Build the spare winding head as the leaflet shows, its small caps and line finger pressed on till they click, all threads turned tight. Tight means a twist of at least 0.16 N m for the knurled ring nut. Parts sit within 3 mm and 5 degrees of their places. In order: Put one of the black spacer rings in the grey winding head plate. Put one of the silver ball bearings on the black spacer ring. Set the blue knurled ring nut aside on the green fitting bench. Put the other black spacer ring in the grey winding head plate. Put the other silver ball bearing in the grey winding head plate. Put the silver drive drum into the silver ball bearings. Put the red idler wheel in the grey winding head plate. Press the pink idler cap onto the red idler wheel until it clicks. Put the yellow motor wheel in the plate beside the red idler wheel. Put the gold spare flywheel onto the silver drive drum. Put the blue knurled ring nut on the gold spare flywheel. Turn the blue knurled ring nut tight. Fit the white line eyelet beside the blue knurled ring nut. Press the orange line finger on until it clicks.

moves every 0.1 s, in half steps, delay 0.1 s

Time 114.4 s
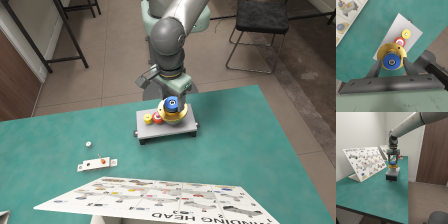C553 R499628356500600500411500546061e538549435

R500500500499398498500
R500500500499398498500
R500500500500398500500
R500498500500398500500
R500498500500396500500
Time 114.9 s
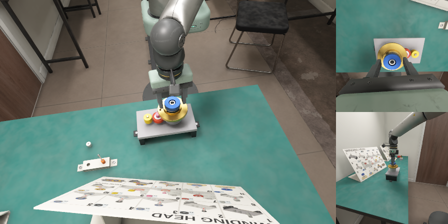C553 R499628356500600500413500451061e532542435

R500500500500396500500
R500500500499398498500e480482503
R500500500499398498500
R500500500500398500500
R500500500500398500500
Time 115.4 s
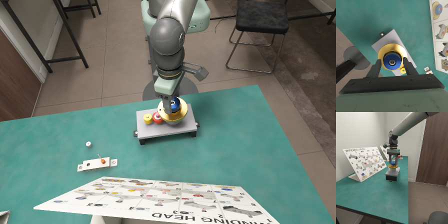C553 R499628356500600500493500400061e526537436

R500498500500398500500
R500500500500398500500
R500500500500398500500
R498500501500398500500
R500498500499404498500
